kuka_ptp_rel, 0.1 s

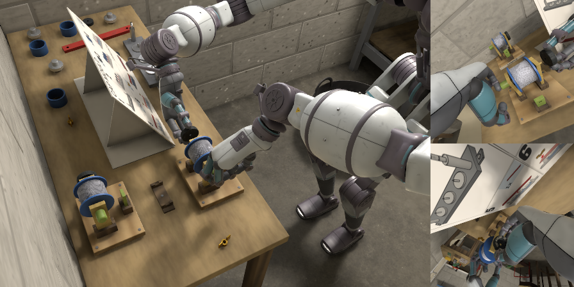R joints 63 44 -35 101 99 -74 123, 702 -90 119, 0 100 0, -1 0 -100, 41, tips 21 25 153, 30 87 155, 5 86 155. L joints 129 42 -115 123 47 -69 95, 671 86 107, 0 0 -100, -100 -1 0, 20, tips 24 -30 134, 25 -86 135, 9 -54 93. Torso joints 423. Base. Camera 996 577 933, -32 -56 -76, -89 46 3

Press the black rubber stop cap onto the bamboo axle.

R: PTP_REL {A1 0.29, A2 -0.25, A3 -0.32, A4 -0.06, A5 -0.20, A6 -0.28, A7 0.08}
R: GRIP(25.8)
L: PTP_REL {A1 -0.04, A2 -0.01, A3 -0.01, A4 0.01, A5 -0.06, A6 -0.01, A7 0.04}
L: GRIP(19.4)
